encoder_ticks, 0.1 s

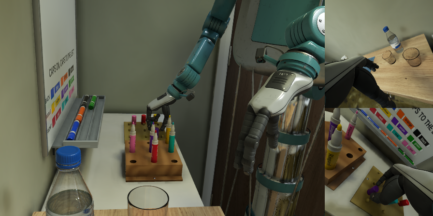R joints -26 38 -23 93 -24 -43 92, 229 -389 51, 0 0 -100, 84 -55 0, 14, tips 15 26 124, 15 67 126, 6 44 74. L joints 14 20 -27 107 0 -81 42, 458 201 255, 0 0 -100, -98 -20 0, 96, tips 15 12 123, 21 -106 124, 4 -106 125. Torso joints 522. Base. Camera 871 463 466, -59 -75 -30, -80 60 6
1751,2482,1791,3102,1771,1564,3091,14,15,26,124,15,67,126,6,44,74,2206,2274,1742,3266,2044,1130,2522,96,15,12,123,21,-106,124,4,-106,125,522,0,0,2048

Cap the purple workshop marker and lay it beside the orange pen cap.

1768,2460,1788,3058,1751,1588,3097,8,15,30,124,15,61,126,6,44,74,2206,2273,1742,3266,2044,1130,2522,96,15,12,123,21,-106,124,4,-106,125,522,0,0,2048
